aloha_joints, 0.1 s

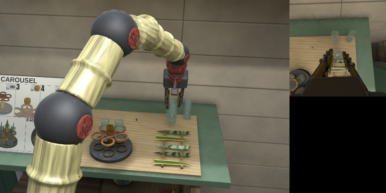R joints 46 23 23 74 14 40 -34, 586 -517 1005, 35 -14 -93, -37 -93 0, 33. Torso joints 179. Camera -454 -66 1665, 83 -26 -49, -29 -96 1
[0.808, 0.403, 0.409, 1.289, 0.252, 0.694, -0.596, 0.25, 0.179]

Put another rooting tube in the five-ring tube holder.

[0.801, 0.285, 0.441, 1.390, 0.333, 0.724, -0.795, 0.00, 0.179]
